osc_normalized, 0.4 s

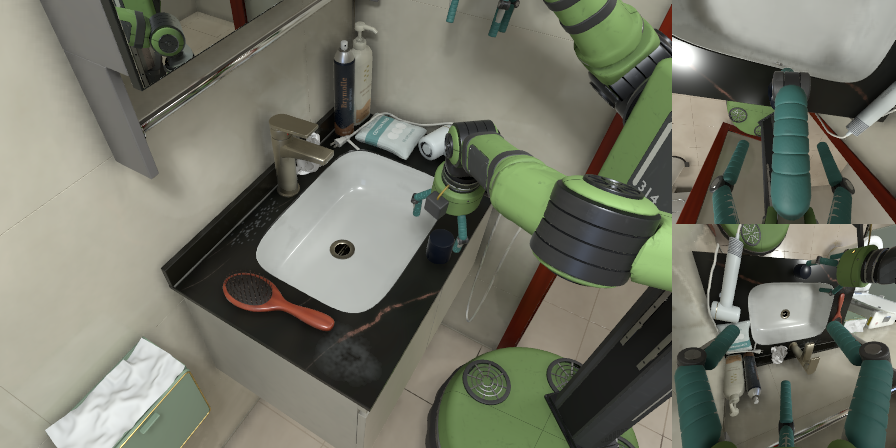R 210 -427 373, 25 25 -94, 14 95 29, 102. L 310 -219 117, -7 -19 -98, -3 -98 19, 102. Camera 629 317 791, -13 -65 -75, -98 22 -1

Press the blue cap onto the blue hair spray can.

[0.022, -0.041, -0.013, -0.066, 0.056, 0.098, -1.00, -0.022, -0.053, -0.290, 0.051, -0.010, 0.083, -0.65]
